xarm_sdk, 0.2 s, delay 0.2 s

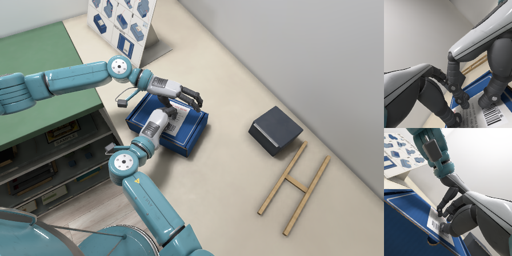R 549 62 86, 65 10 -76, 75 11 65, 13, tips 15 34 123, 21 62 125, 4 62 125. L 606 37 107, 24 -52 -82, -32 75 -57, 79, tips 9 4 120, 21 -90 126, 4 -91 125. Base. Camera 309 -206 644, 41 30 -86, 62 -78 2
right.set_servo_cartesian([549.4, 62.2, 86.0, 139.2, -0.1, 98.6])
right.set_gripper_position(116)
right.move_thumb(15.0, 33.9, 123.2)
right.move_index(21.3, 62.5, 125.5)
right.move_middle(4.1, 61.6, 125.2)
left.set_servo_cartesian([605.9, 36.7, 106.8, -145.0, 0.5, -156.3])
left.set_gripper_position(702)
left.move_thumb(8.9, 3.7, 120.1)
left.move_index(21.3, -90.1, 125.7)
left.move_middle(3.6, -91.0, 125.3)
base.move(0.0, 0.0, 0.0)

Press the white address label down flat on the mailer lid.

right.set_servo_cartesian([550.1, 61.0, 75.8, 139.8, 0.3, 98.5])
right.set_gripper_position(310)
right.move_thumb(15.1, 11.9, 126.2)
right.move_index(21.3, 62.3, 125.4)
right.move_middle(4.1, 61.8, 124.8)
left.set_servo_cartesian([600.3, 35.8, 101.5, -144.9, 0.1, -156.4])
left.set_gripper_position(759)
left.move_thumb(16.7, 9.6, 119.6)
left.move_index(21.3, -90.3, 125.7)
base.move(-0.2, 0.0, 0.0)
